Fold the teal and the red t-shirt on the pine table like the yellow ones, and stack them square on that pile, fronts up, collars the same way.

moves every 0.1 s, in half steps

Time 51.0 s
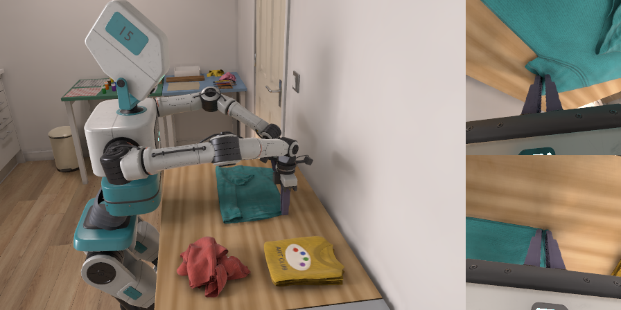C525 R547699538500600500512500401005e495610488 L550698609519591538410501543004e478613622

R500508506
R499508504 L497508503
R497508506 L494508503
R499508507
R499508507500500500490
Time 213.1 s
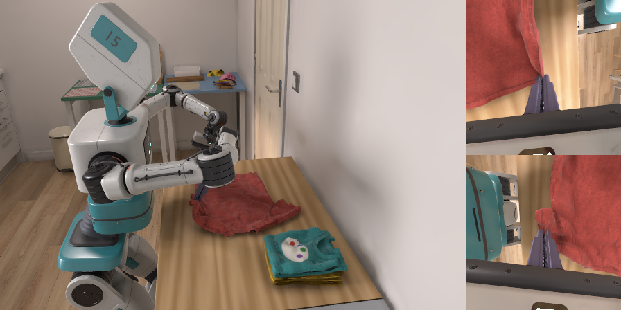C525 R468678528457590500590543500003e490606454 L459688599460592495409460489003e432618654

R528500505500484503500e503502525 L511500503500500503500
R530500507500482503500 L511500503500500506500
R530500507500482503500 L513500501500500506500
R533500507500482503500 L513500501500500506500
R533500507500480503500 L513500501500500506500
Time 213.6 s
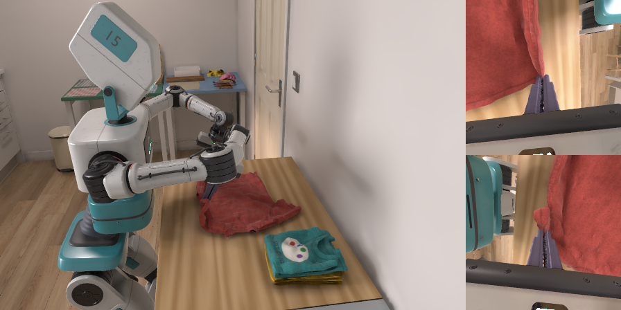C525 R476677529454589492587546515003e491608461 L462688600456590495411456489003e436618652

R533502507499480504500 L513502504499500507500
R531506508497482503500 L511502503499500507500
R531512508499484501500 L513502501499500507500
R531516505500484503500 L513504501499500507500
R531518505500484503500 L510504501499500507500e515496490
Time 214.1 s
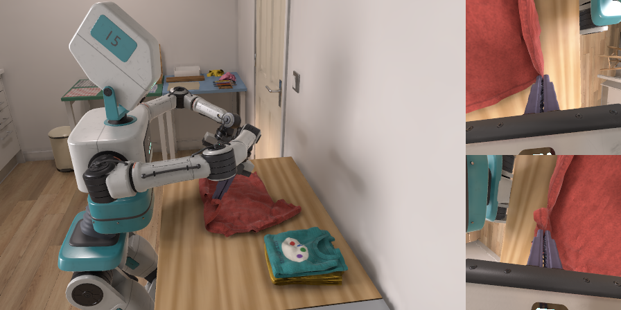C525 R485680531453587484582549529003e492612471 L466689600450586494414450489003e440619649

R528520505497484503500e495514540 L510506501500500506500
R526520505497484503500 L510504501500500506500
R526520505499486501500 L510504501499500507500
R523524505499488501500 L507508501499500507500
R521520504499490501500 L507506501499500504500
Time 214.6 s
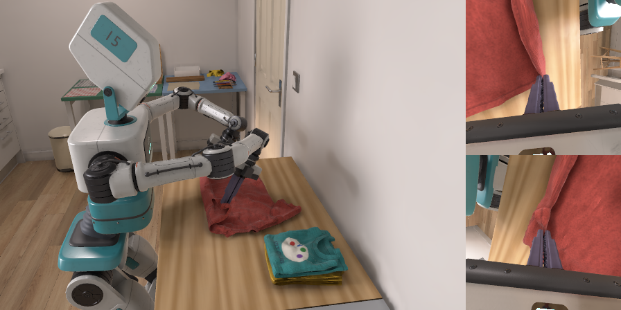C525 R492685532453585476576553538003e490616482 L468691601445583493418444490003e445618646

R518516504500492500500 L506504500499500504500
R511510503500494500500
L503500500
hold
hold
